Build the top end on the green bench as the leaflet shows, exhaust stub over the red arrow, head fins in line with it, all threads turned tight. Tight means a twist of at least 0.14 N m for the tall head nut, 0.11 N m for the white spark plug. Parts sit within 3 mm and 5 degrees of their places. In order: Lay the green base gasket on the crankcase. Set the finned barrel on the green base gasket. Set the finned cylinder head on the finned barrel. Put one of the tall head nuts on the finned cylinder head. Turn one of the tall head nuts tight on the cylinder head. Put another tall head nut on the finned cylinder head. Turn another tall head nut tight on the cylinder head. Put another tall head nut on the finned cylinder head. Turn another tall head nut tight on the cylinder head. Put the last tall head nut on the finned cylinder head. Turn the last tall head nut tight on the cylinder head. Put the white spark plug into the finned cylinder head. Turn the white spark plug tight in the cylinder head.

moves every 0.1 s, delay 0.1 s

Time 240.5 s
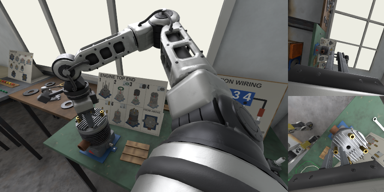C534 R447581323500600500435500576021e512505347 L369576229516500599500400500013e425583145 E440534

R500499499500445500500
R500500500500445500500e499499499
R499500500500445500500
R500500500501445500500
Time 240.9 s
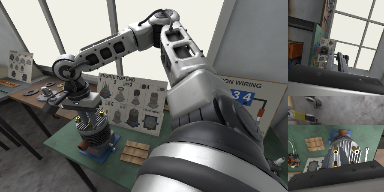C534 R447581323500600500400500506021e512505346 L369576229516500599500400500013e425583145 E440534

R501500500501445500500
R500500500500446500500e500498499
R500500500500446500500
R499500500500449500500
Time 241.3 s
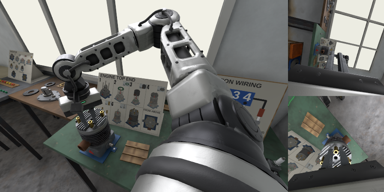C534 R447581323500600500427500432021e512505346 L369576229516500599500400500013e425583145 E440534

R500500500500467499500
hold
R500500500500498500500
R500500500500500500487
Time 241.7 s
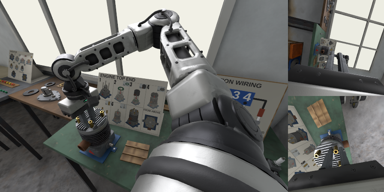C534 R447581323500600500458500409021e512506347 L369576229516500599500400500013e425583145 E440534

hold
hold
hold
R500500500500504500495
